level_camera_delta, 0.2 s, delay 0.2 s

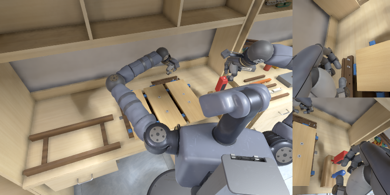R 376 489 601, 0 100 0, 8 0 100, 10, tips 18 29 106, 18 65 108, 6 43 74, -10 40 66, -22 39 59. L 172 684 880, -2 100 10, -73 5 -68, 9, tips 17 -30 107, 18 -65 107, 6 -43 74, -9 -40 66, -22 -39 59. Base. Camera 1624, 0 72 69, 100 -1 0

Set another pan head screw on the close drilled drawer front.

R500500500500500500499t500500500i500500500m500500500r500500500l501500500 L523558584497472497499t500500500i500500500m500500500r500500500l500500500 B500500500
